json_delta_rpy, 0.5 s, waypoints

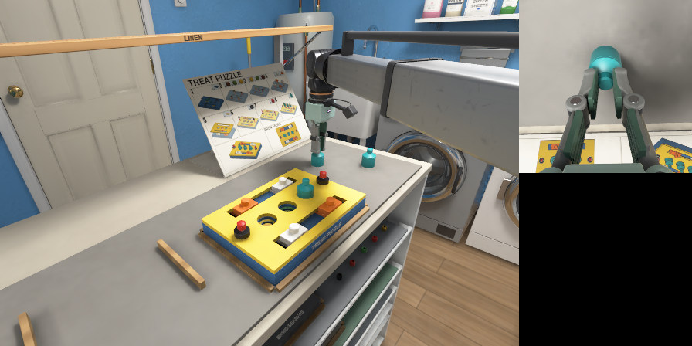R 786 -510 67, 0 0 -100, 0 100 0, 14. Camera 355 143 387, 64 -61 -46, -71 -71 -4

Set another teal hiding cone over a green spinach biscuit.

{"arm": {"position": {"x": -26.2, "y": 65.6, "z": 66.7}, "grip": 0.00}}
